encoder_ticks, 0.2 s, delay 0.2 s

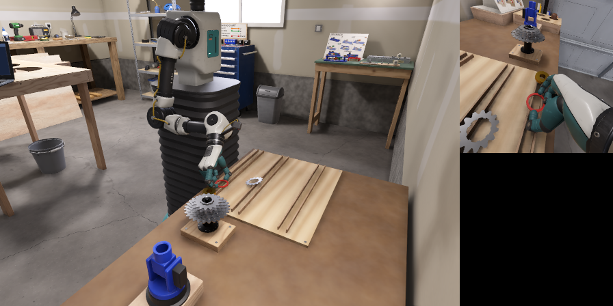R joints -11 12 108 -29 -78 109, 373 -397 796, 44 -3 -90, -6 -100 0, 24, tips 17 20 106, 16 74 108, 6 44 70, -10 40 62, -21 40 56. Torso joints 359. Base. Camera 801 -1041 1300, -47 76 -44, 85 52 0
1925,2187,3275,1715,1161,3289,24,17,20,106,16,74,108,6,44,70,-10,40,62,-21,40,56,359,0,0,2048

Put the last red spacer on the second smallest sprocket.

1927,2193,3303,1723,1134,3275,9,17,25,105,17,69,106,6,44,66,-10,41,59,-21,41,53,359,0,0,2048
